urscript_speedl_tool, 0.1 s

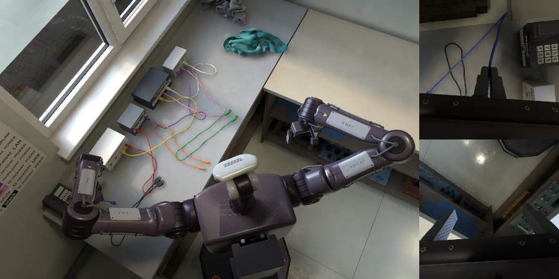R 279 1328 620, 0 100 0, -97 0 -23, 110. L -610 1376 365, -25 92 -29, -75 0 66, 3. Base. Camera 1561, -8 90 42, 100 8 0

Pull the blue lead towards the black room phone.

speedl(in_tool([0.000, 0.000, 0.000, 0.00, 0.00, 0.00]), a=5) # right
rq_move(0) # right
speedl(in_tool([-0.026, 0.003, 0.113, 0.02, -0.30, -0.03]), a=5) # left
rq_move(254) # left
set_base([0.000, 0.000, 0.00])
